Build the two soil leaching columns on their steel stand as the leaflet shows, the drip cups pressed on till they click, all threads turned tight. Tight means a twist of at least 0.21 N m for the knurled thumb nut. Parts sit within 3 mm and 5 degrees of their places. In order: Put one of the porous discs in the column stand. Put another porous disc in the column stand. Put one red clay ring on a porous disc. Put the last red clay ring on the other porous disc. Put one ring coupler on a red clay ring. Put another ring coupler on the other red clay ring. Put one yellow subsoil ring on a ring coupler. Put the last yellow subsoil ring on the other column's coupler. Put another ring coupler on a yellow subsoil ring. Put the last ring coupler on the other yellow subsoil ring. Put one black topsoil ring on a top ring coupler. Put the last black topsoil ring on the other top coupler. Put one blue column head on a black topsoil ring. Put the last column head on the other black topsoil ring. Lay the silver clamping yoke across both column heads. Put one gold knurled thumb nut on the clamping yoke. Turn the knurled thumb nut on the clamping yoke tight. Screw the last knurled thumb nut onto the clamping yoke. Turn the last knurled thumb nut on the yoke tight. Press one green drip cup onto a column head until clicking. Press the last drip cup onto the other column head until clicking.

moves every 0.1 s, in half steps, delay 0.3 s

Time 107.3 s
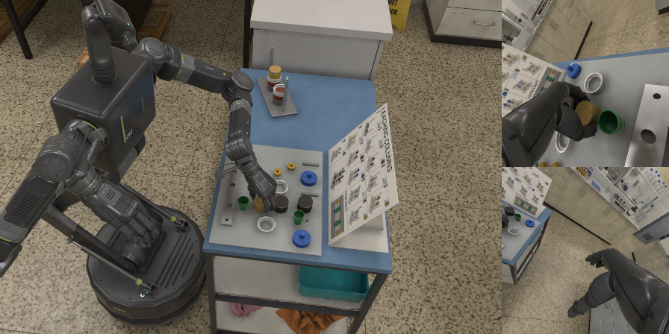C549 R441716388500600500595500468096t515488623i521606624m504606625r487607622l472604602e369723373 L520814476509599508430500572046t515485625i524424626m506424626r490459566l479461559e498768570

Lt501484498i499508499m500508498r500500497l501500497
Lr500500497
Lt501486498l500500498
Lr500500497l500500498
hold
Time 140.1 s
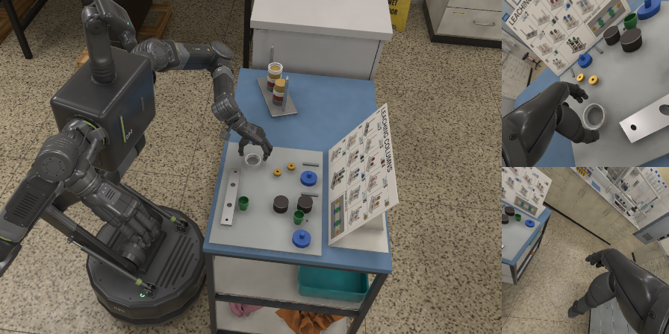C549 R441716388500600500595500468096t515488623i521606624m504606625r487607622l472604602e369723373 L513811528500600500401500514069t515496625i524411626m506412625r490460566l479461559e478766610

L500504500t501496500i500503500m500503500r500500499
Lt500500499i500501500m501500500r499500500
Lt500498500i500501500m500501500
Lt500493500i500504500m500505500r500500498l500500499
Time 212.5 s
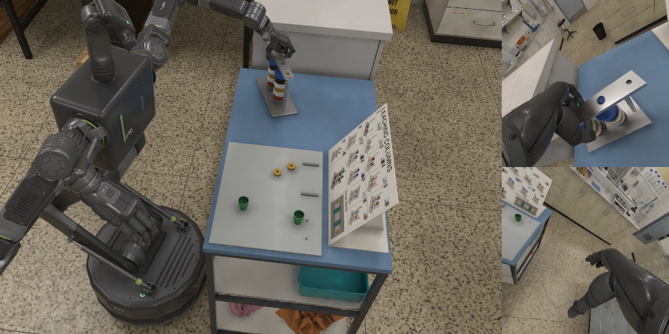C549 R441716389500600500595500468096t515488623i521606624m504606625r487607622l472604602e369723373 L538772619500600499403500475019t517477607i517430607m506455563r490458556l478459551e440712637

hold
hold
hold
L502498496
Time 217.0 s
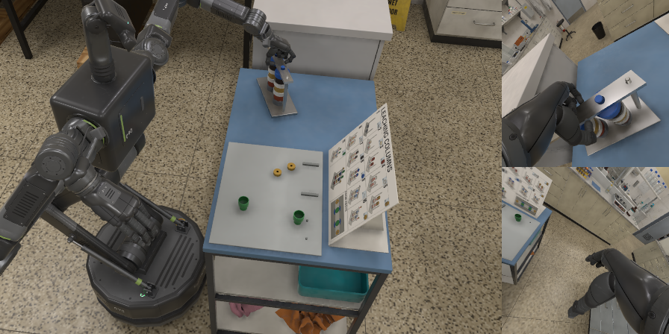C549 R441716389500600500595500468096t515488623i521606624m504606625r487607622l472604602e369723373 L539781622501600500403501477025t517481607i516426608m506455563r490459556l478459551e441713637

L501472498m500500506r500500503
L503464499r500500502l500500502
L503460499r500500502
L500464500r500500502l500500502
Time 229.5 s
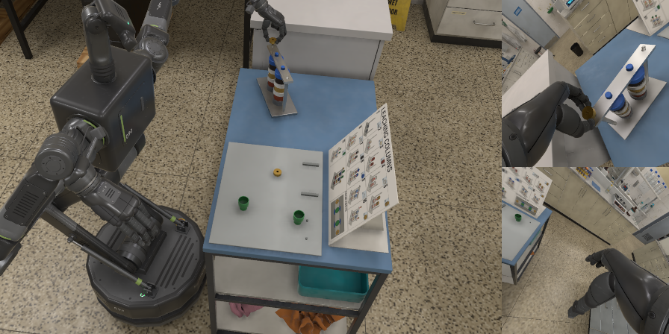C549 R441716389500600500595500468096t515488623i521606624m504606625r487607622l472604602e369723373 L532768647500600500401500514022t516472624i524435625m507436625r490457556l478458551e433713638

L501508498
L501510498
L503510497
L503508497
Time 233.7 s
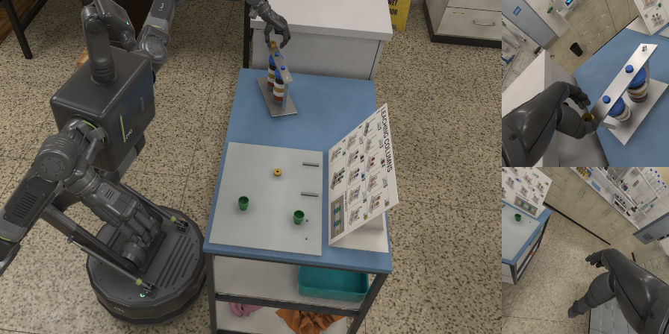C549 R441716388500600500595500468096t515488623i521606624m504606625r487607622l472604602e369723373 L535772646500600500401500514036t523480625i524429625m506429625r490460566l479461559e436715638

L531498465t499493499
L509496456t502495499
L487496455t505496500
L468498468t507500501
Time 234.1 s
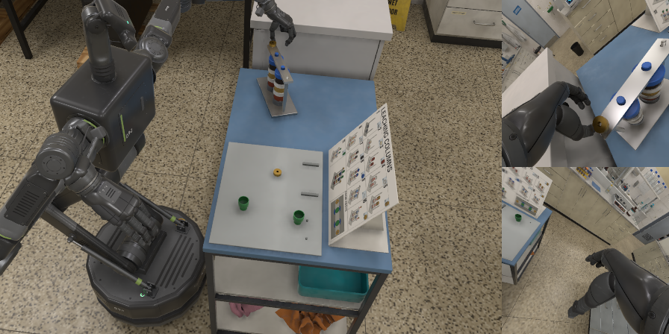C549 R441715389500600500595500468096t515488623i521606624m504606625r487607622l472604602e369723373 L542773650500600499401500515038t511482625i524429625m506429625r490460566l479461559e444719637

L455500487t507504502
L458502512t505508502
L468502534t502510502
L491502546t498510501
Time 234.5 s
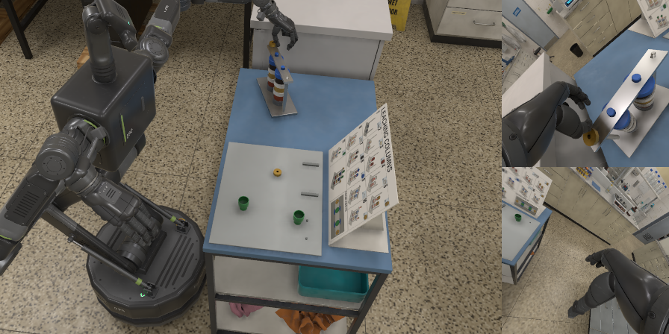C549 R441716389500600500595500468096t515488623i521606624m504606625r487607622l472604602e369723373 L541772642500600500401500515026t512470623i524429625m506429625r490460566l479461559e441717638

L512502547t494509501
L534502532t491503500
L547500512t491497499
L544500484t494493499
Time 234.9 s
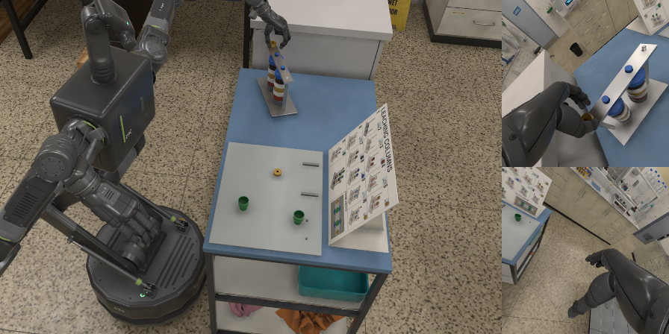C549 R440716388500600500595500468096t515488623i521606624m504606625r487607622l472604602e369723373 L535772646500600500401500515035t524479625i524429625m506429625r490460566l479461559e436715638

L531498464t498492499
L507496455t501494499
L487496455t505495500
L468498468t508499500
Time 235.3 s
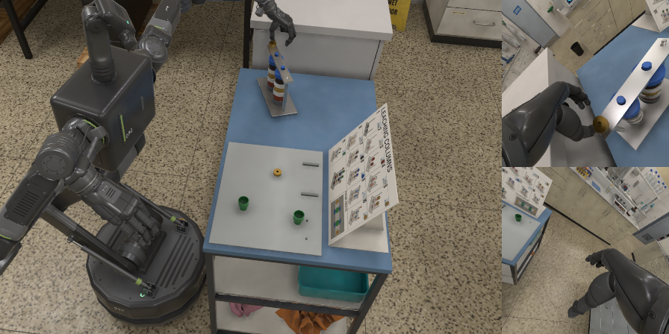C549 R441715389500600500595500468096t515488623i521606624m504606625r487607622l472604602e369723373 L542773650500600500401500514039t511483625i524429625m506429625r490460566l479461559e444719637

L455502487t508504501
L457502514t506507502
L470502535t503510502
L491502546t498510502
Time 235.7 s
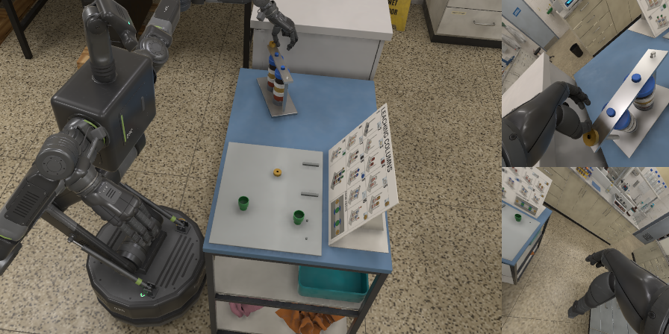C549 R441716389500600500595500468096t515488623i521606624m504606625r487607622l472604602e369723373 L541772642500600500401500515026t511470623i524429625m506429625r490460566l479461559e441717638

L512502547t494509501
L532500532t492504501
L545500511t491497500
L538500497t493493499
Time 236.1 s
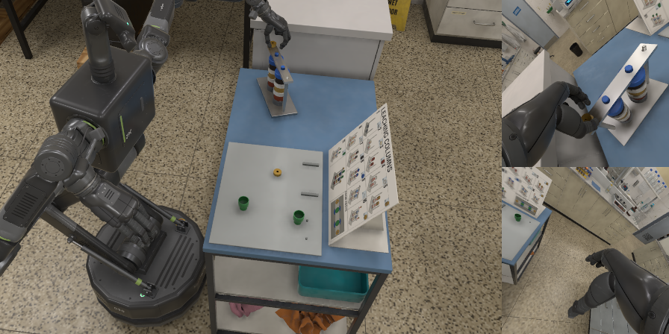C549 R440716388500600500595500468096t515488623i521606624m504606625r487607622l472604602e369723373 L535772646500600500401500515035t525479624i524429625m506429625r490460566l479461559e437715638

Lt497489499
Lt501490499
Lt502495500
L499498497t503499500
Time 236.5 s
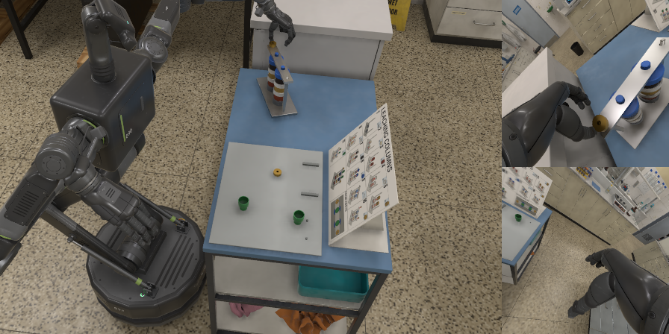C549 R441715389500600500595500468096t515488623i521606624m504606625r487607622l472604602e369723373 L541773650500600500401500515042t512486625i524429625m506429625r490460566l479461559e443719638

L503498493
L510498478t503501500
L510498463t503501500
L499500454
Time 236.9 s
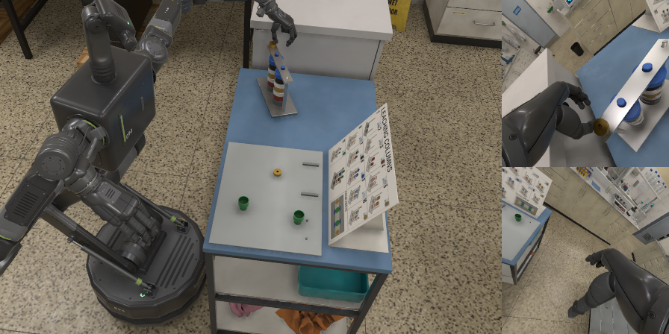C549 R441716389500600500595500468096t515488623i521606624m504606625r487607622l472604602e369723373 L542773650500600500401500515033t513477624i524429625m506429625r490460566l479461559e444719637

L479500458t507502501
L461500479t507506501
L455500502
L463500525t501508501
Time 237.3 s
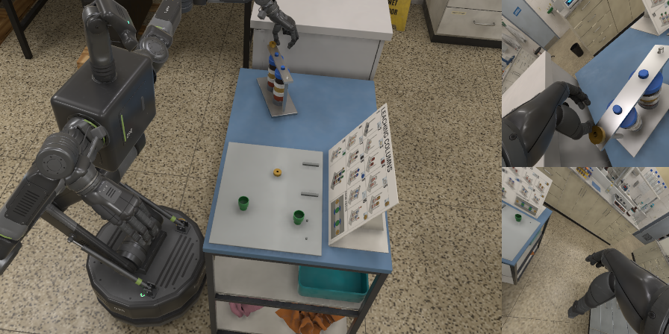C549 R441715389500600500595500468096t515488623i521606624m504606625r487607622l472604602e369723373 L543773645500600500401500515029t511473623i524429625m506429625r490460566l479461559e443719637

L481502540t498508501
L505500544t496505501
L525500537t494501500
L541500516t495498500
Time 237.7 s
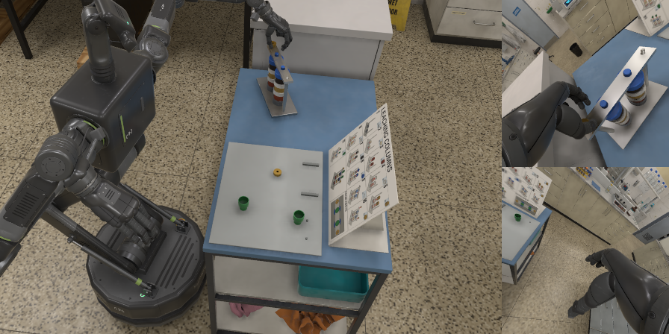C549 R441716388500600500595500468096t515488623i521606624m504606625r487607622l472604602e369723373 L536773643500600500401500515034t520477624i524429625m506429625r490460566l479461559e437715638

L545500496t497494500
L538498473t499493500
L520498459t502493500
L497498453
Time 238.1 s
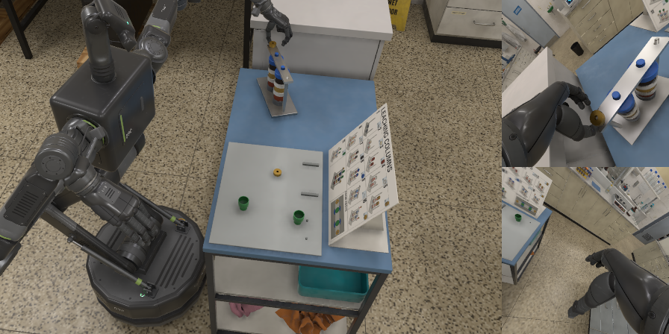C549 R441715389500600500595500468096t515488623i521606624m504606625r487607622l472604602e369723373 L538773651500600500401500514041t515485625i524429625m506429625r490460566l479461559e441718638

L475498458t507497500
L459500480t507502500
L455502502t506505500
L463502525t503508501
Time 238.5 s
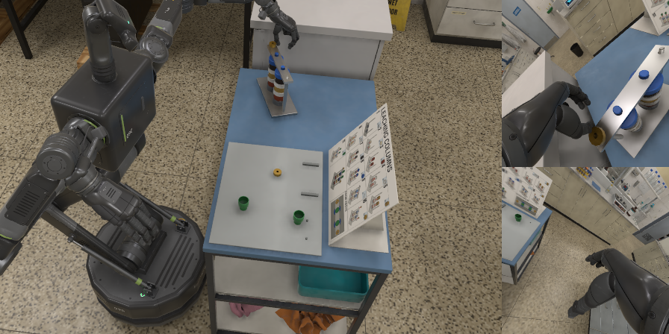C549 R441716389500600500595500468096t515488623i521606624m504606625r487607622l472604602e369723373 L543773645500600500401500515030t510474624i524429625m506429625r490460566l479461559e444719637

L479502539t499510501
L502502545t495509501
L524500541t492506501
L541500522t491499500
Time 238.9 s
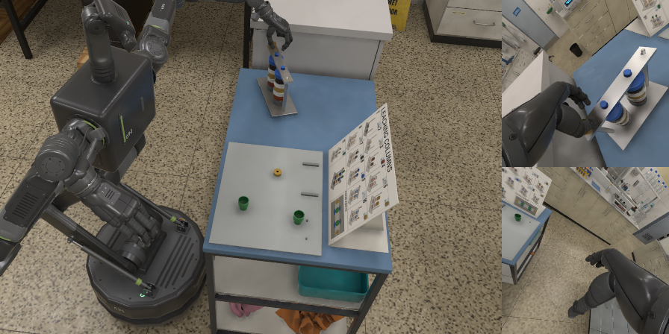C549 R441716388500600500595500468096t515488623i521606624m504606625r487607622l472604602e369723373 L536773643500600500401500515028t521472623i524429625m506429625r490460566l479461559e437715638

L546500499t492494499
L538500473t496492499
L525498463t500492499
L519498471t502494500
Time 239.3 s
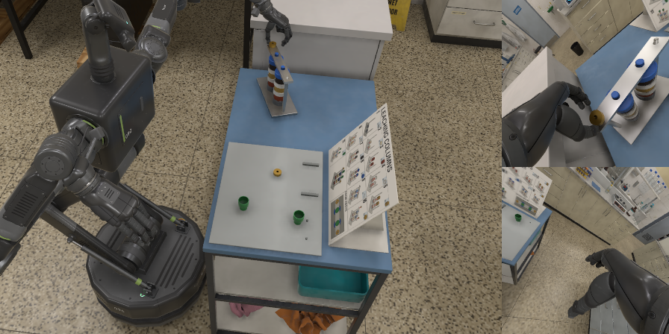C549 R441715389500600500595500468096t515488623i521606624m504606625r487607622l472604602e369723373 L538773651500600500401500514043t516487625i524429625m506429625r490460566l479461559e441718638

L512498477t506496500
L492500468t505499501
L469498462t503501500
L447498477
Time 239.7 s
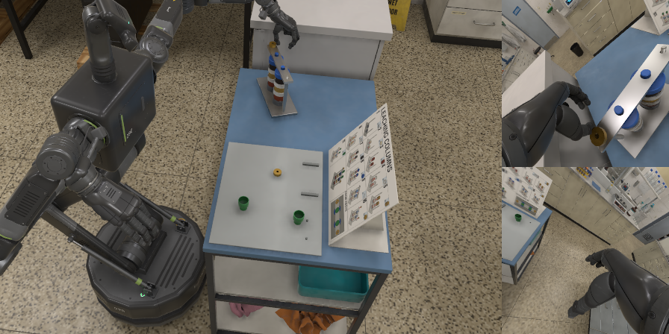C549 R441716389500600500595500468096t515488623i521606624m504606625r487607622l472604602e369723373 L544773646500600500401500515033t510477624i524429625m506429625r490460566l479461559e445720637

L440498502t500502500
L451498531
L472498544
L490500533
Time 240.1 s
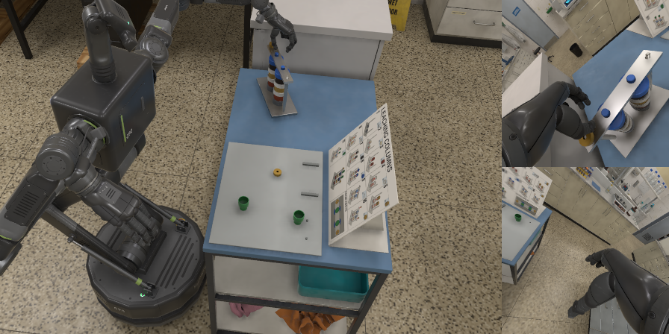C549 R441716389500600500595500468096t515488623i521606624m504606625r487607622l472604602e369723373 L540773640500600500401500515033t515477624i524429625m506429625r490460566l479461559e440716638

hold
hold
hold
hold
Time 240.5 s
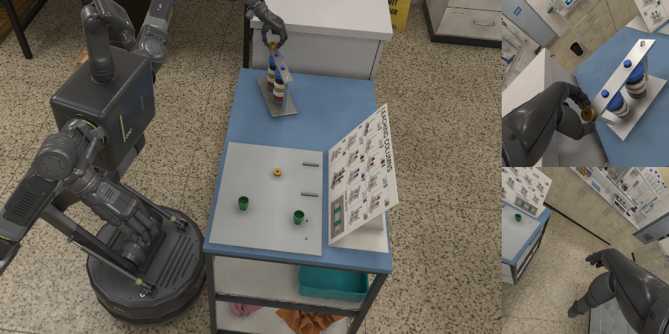C549 R441716389500600500595500468096t515488623i521606624m504606625r487607622l472604602e369723373 L532773647500600500401500514034t515478624i524429625m506429625r490460566l479461559e434714638

hold
L501498498
L500498500
hold
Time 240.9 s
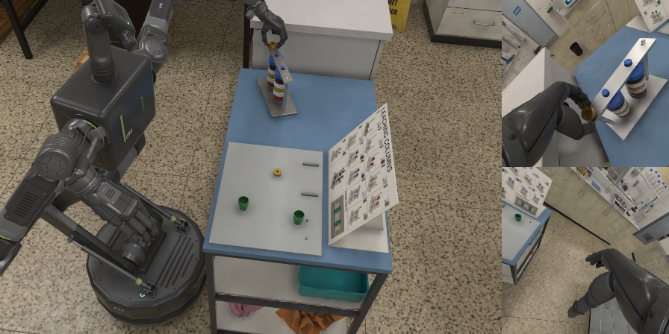C549 R441716389500600500595500468096t515488623i521606624m504606625r487607622l472604602e369723373 L532773647500600500401500515034t515478624i524429625m506429625r490460566l479461559e434714638

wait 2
L522498510
L543498521
L553500514
L548500501t501497500
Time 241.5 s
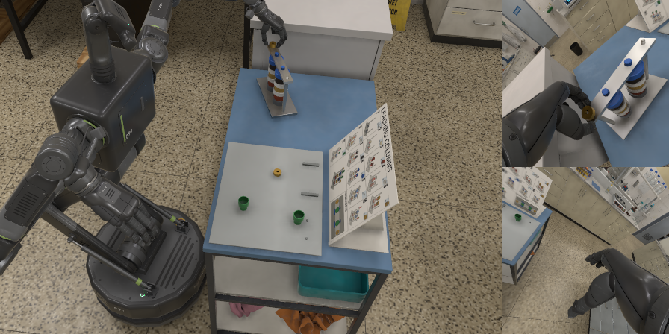C549 R441716389500600500595500468096t515488623i521606624m504606625r487607622l472604602e369723373 L532773648500600500401500515034t515478624i524429625m506429625r490460566l479461559e434714638

L537498501
L519496506t503496500
L484496511
L454496506t500499500
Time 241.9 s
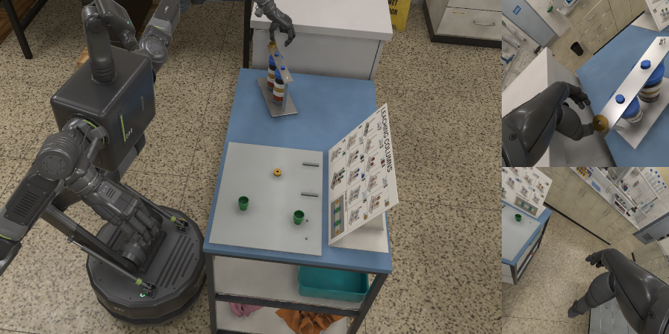C549 R441716389500600500595500468096t515488623i521606624m504606625r487607622l472604602e369723373 L541773650500600499401500515035t513479624i524429625m506429625r490460566l479461559e442719638

L443498486t499501500
L453498464
L474500465
hold
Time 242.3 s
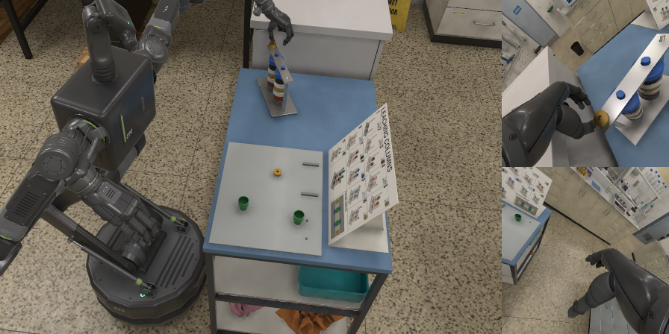C549 R441716389500600500595500468096t515488623i521606624m504606625r487607622l472604602e369723373 L537773652500600500401500514033t516477624i524429625m506429625r490460566l479461559e441718638

L502500495
hold
hold
L521496511
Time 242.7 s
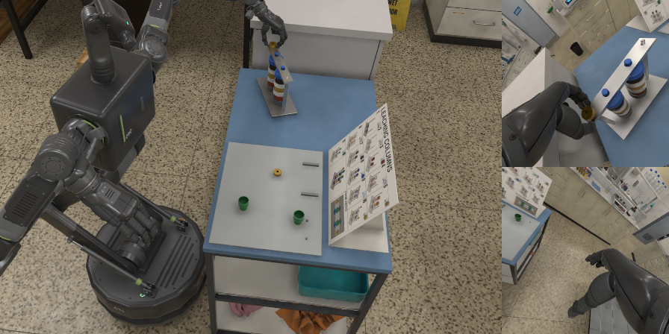C549 R441716389500600500595500468096t515488623i521606624m504606625r487607622l472604602e369723373 L532773647500600500401500514034t515478624i524429625m506429625r490460566l479461559e434714638

L541496522
L552500516
L549500504
L537500501t502496499
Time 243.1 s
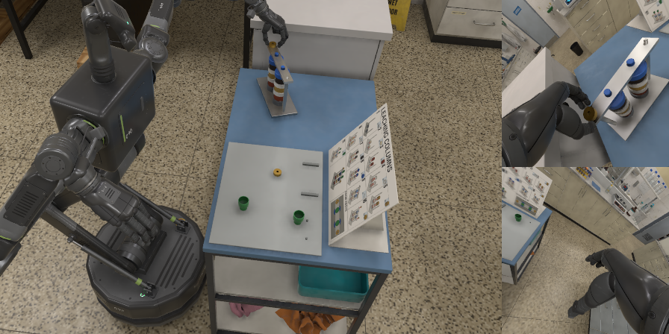C549 R441716389500600500595500468096t515488623i521606624m504606625r487607622l472604602e369723373 L534773649500600500401500514035t515479625i524429625m506429625r490460566l479461559e435715638

L519498506t503495499
L484496512t501498500
L456496507t500500501
L444496484
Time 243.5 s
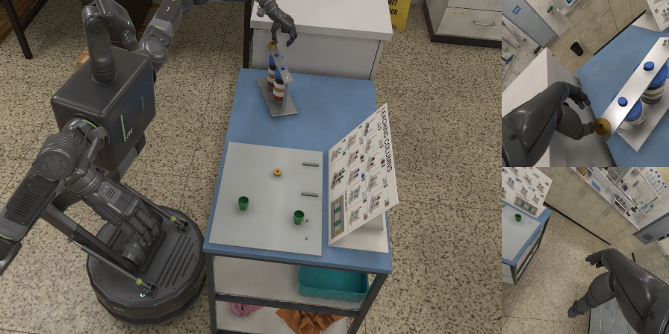C549 R441716389500600500595500468096t515488623i521606624m504606625r487607622l472604602e369723373 L543773651500600499401500515034t515478624i524429625m506429625r490460566l479461559e444720637

L451498461t500501500
L474500465
L492500483
hold
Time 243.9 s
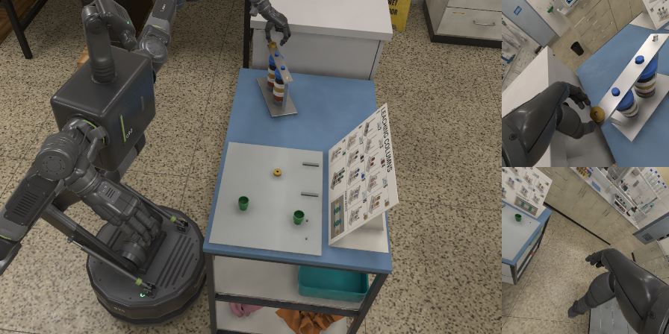C549 R441715389500600500595500468096t515488623i521606624m504606625r487607622l472604602e369723373 L534773650500600500401500515033t515477625i524429625m506429625r490460566l479461559e438716638

hold
hold
L521496511
L541496520
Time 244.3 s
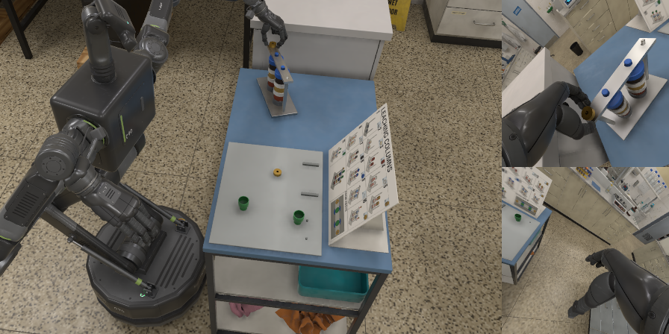C549 R441716389500600500595500468096t515488623i521606624m504606625r487607622l472604602e369723373 L532773647500600500401500514034t515478624i524429625m506429625r490460566l479461559e434714638

L553500514
L550500500
L537500479t501494499
L527498464t503493499
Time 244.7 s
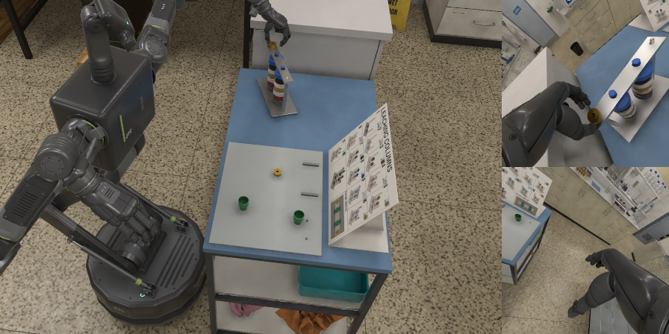C549 R441716389500600500595500468096t515488623i521606624m504606625r487607622l472604602e369723373 L537773650500600500401500514038t515482625i524429625m506429625r490460566l479461559e438716638

L519498467t503496500
L518498475t505498500
L498500471t503501501
L473500462t500502500
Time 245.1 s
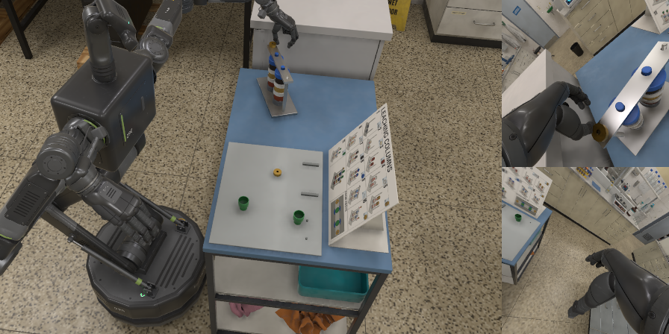C549 R441716389500600500595500468096t515488623i521606624m504606625r487607622l472604602e369723373 L544773647500600500401500515032t512476623i524429625m506429625r490460566l479461559e444719637

L449498471
L441496496t499502500
L451498527
L467500545
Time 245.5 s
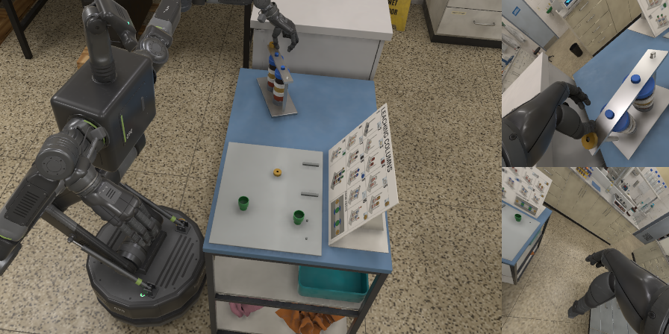C549 R441716389500600500595500468096t515488623i521606624m504606625r487607622l472604602e369723373 L541773641500600500401500515032t516476624i524429625m506429625r490460566l479461559e443718637

L485500535
L496500514
L502498501
hold
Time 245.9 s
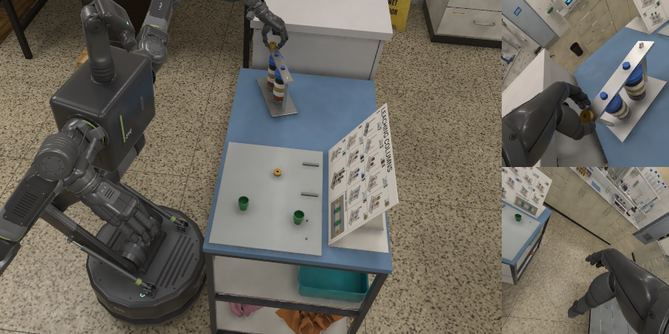C549 R441716389500600500595500468096t515488623i521606624m504606625r487607622l472604602e369723373 L532773646500600500401500514034t515478624i524429625m506429625r490460566l479461559e434714638

hold
L501498498500472500500e492486499
L501500498502442501500
L501498498502428501500
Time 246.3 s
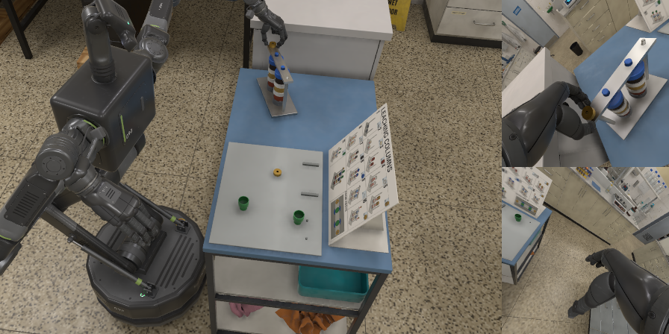C549 R441716389500600500595500468096t515488623i521606624m504606625r487607622l472604602e369723373 L532773647500600500401500515034t515478624i524429625m506429625r490460566l479461559e434714638

L502498495500426500500
L504498495498426499500e512478492
L503498497500418500500
L503498499501410498500
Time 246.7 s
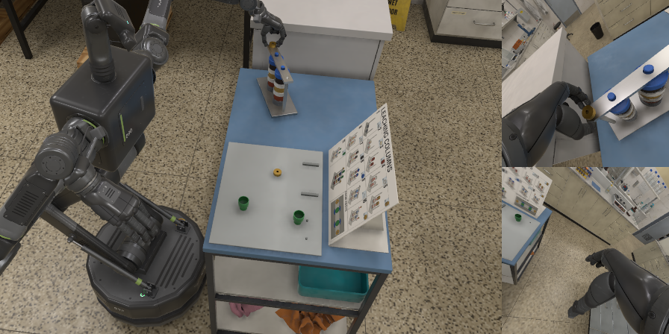C549 R441716389500600500595500468096t515488623i521606624m504606625r487607622l472604602e369723373 L532773648499600500403499478034t515478624i524429625m506429625r490460566l479461559e433708637

L502498501503404499500
L503500499500402500500
L503500499500402500500
L501500498499406502500
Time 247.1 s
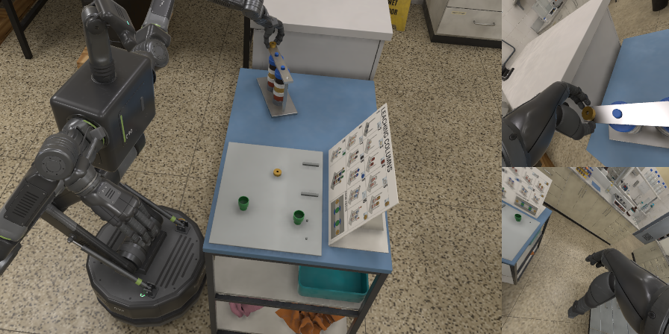C549 R441716389500600500595500468096t515488623i521606624m504606625r487607622l472604602e369723373 L532773647500600500431500428034t515478624i524429625m506429625r490460566l479461559e437705636

L499502497499432502500
L499502497499468502500
hold
Lt500499500i500501500m501501500
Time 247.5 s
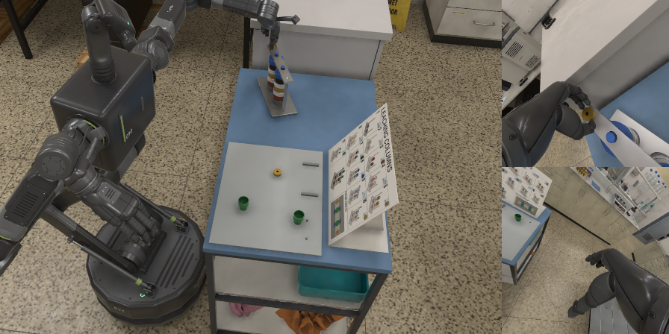C549 R441716389500600500595500468096t515488623i521606624m504606625r487607622l472604602e369723373 L532773647501600500489500401034t515478624i524429625m506429625r490460566l479461559e450716635

Lt500493500i500507500m501507500
Lt500489500i500512500m500511500
Lt500489500i500511500m500511500
Lt500497499i499500499m500499499
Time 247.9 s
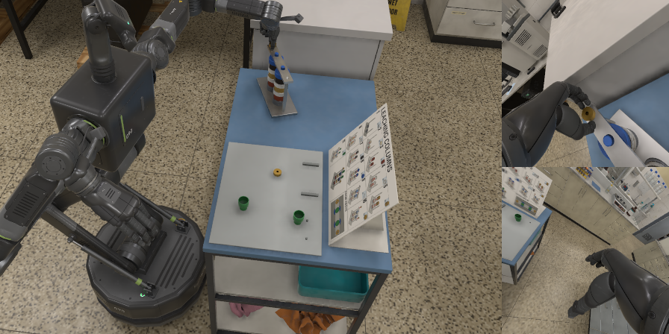C549 R441716389500600500595500468096t515488623i521606624m504606625r487607622l472604602e369723373 L532773647500600500496500400033t515477624i524430625m506429625r490460566l479461559e453721635

Lt502485495i498505497m500502497r500500498l500500498
Lt503475490i498510495m499507495r500500497
Lt503474491i498512496m499510496l501500497
Lt503474491i498515496m499512496r500500497
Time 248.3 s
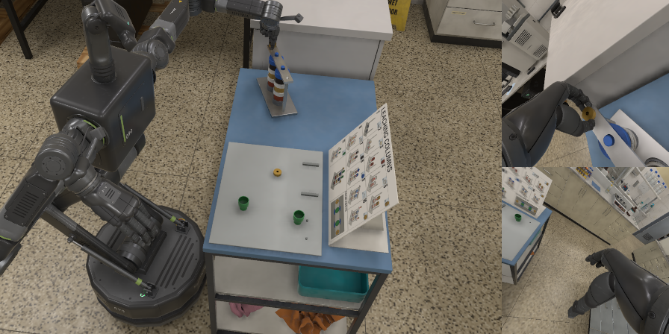C549 R441716389500600500595500468096t515488623i521606624m504606625r487607622l472604602e369723373 L532773647500600500496500400023t515473625i524435626m507435625r490460565l479461559e453721635

Lr500500497l501499498
Lt503474490l500500498
Lr500500497l500500498
hold
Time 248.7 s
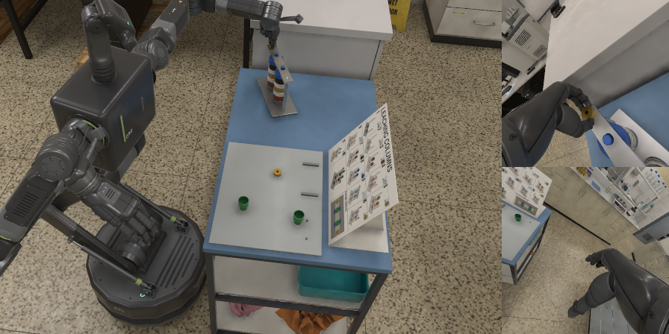C549 R441716389500600500595500468096t515488623i521606624m504606625r487607622l472604602e369723373 L532773647500600500496500400020t515471624i524435625m506437624r490460562l479460556e453721635

Li498514495m500510496r500499497l500499498
L502498501500508500500
L502498501500530500500
L502498501500550500500r499499499l500499498
L502498501500560500500
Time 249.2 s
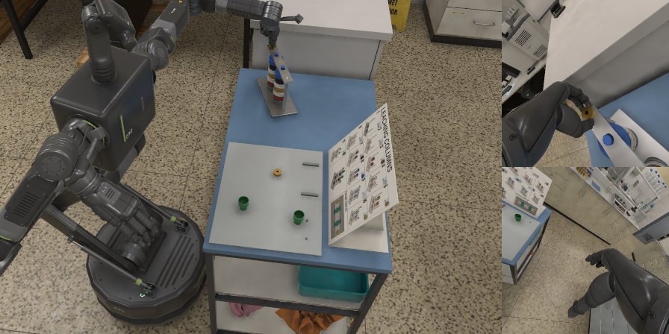C549 R441716389500600500595500468096t515488623i521606624m504606625r487607622l472604602e369723373 L532773647500600500496500400020t515471624i524435625m505437624r490460558l479460553e453721635

L502498501500560500500
L502498501500560500500t503473490m500509496r500498499
L503498499500562500500
L503498499501562498500
